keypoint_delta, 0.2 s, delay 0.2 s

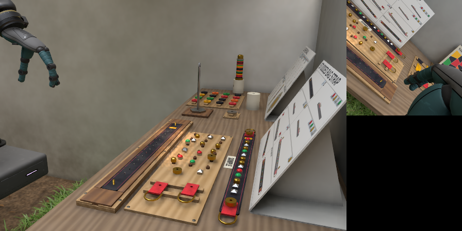R -300 122 684, 0 100 0, 91 0 -40, 81, tips 13 -10 103, 18 89 104, 3 90 105. Base. Camera 1140, 0 28 96, 100 -1 0

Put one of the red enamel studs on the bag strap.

R503501500499500501499500501 B558559520
